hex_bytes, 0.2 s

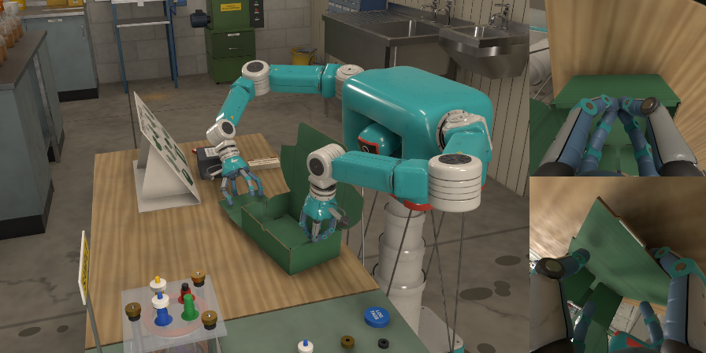R -83 727 1399, 33 76 -56, 85 1 52, 86, tips 0 -50 124, 50 0 123, 0 50 123, -50 0 123. L 101 686 1105, -10 98 14, -25 11 -96, 5, tips 0 10 123, 7 0 122, 0 -9 123, -9 0 123. Base. Camera 777, -1 43 90, 100 3 0

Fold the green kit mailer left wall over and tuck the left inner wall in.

7CA7FE7F98008008005108008008008008008008008008008008008007D97D880977988380BFAC80080080080E8007FF800800800800800800800800800
